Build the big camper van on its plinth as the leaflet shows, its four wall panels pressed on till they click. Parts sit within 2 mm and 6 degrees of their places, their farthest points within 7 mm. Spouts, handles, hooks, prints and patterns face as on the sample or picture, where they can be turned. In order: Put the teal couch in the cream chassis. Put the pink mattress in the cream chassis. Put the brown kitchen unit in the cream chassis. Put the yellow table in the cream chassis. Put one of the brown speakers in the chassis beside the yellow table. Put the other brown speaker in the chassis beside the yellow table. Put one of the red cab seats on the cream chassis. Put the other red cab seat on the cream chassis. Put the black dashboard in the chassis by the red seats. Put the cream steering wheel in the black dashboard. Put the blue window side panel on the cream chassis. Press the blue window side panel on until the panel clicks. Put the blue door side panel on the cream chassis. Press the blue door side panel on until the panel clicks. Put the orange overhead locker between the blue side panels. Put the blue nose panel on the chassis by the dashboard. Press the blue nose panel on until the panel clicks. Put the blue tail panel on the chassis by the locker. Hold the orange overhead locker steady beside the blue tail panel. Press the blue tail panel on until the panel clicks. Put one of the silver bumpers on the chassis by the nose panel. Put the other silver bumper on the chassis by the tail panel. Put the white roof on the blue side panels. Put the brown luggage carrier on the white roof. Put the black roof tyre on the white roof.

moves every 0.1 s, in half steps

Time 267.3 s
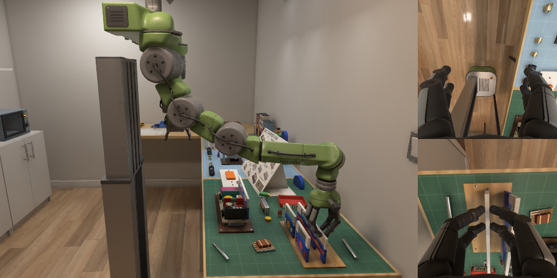C513 R593628458500600500400500497005t518490647i518511647m482511647r482489647e518554474 L453601673500600499600500505126t518574647i518426647m482426647r482574647e458564601

Rt500507497i500489495m500489495r500511495
Rt500521488i500470482m500470482r500530482
Rt500533478i500456466m500456466r500544465
Rt500535475i500454461m500454461r500546460
Rt500533476i500454462
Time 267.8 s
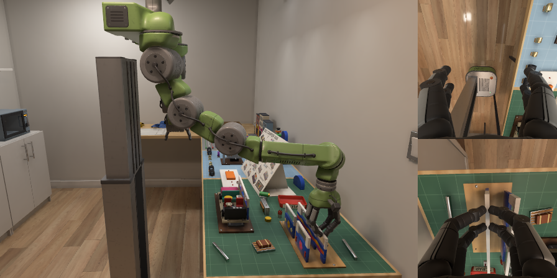C513 R593628458500600500400500497001t519492645i518509646m482509646r482492646e518554474 L453601673500600499600500505126t518574647i518426647m482426647r482574647e458564601

Rr500545462
hold
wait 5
R500490500
R500480500
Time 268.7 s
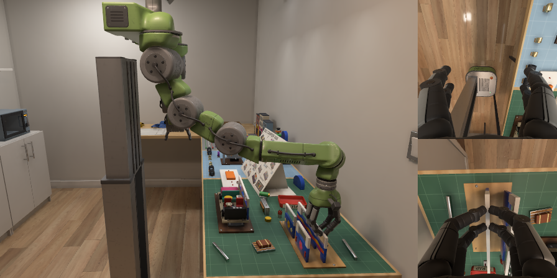C513 R593627458500600500400500497001t519492645i518509646m482509646r482492646e518554474 L453601673500600499600500505126t518574647i518426647m482426647r482574647e458564601

R498460498
R496438498
R496412500500502500500
R496390502
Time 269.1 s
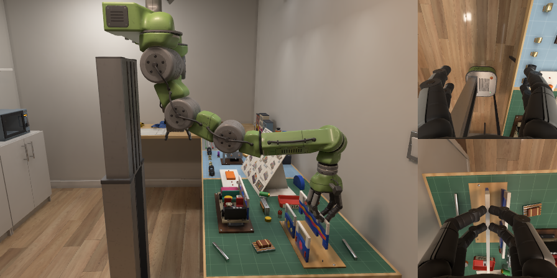C513 R593612458501600499400501497001t519492645i518509646m482509646r482492646e517552474 L453601673500600499600500505126t518574647i518426647m482426647r482574647e458564601

R485382509
R467390520
R440422540
R415454557
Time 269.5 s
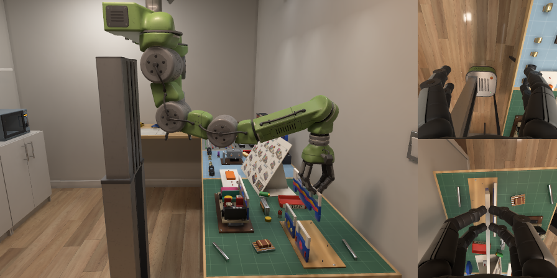C513 R584592464501600499400501498001t519493645i518509646m482509646r482492646e512548477 L453601673500600499600500505126t518574647i518426647m482426647r482574647e458564601

R400480568
R396494570t499532478m500454461
R396502570
R398502568
